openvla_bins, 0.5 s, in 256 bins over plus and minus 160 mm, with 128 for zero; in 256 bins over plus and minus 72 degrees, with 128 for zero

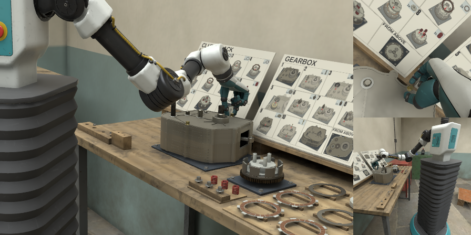R 183 -18 1832, -3 97 22, 74 -13 66, 10, tips 15 29 124, 15 65 125, 6 44 74, -10 40 66, -21 39 60. Base. Camera 534, 3 -97 -23

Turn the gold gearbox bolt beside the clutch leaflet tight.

131 128 126 128 128 128 0 128 134 128 129 122 128 128 128 128 128 128 128 128 128 128 128 128 128
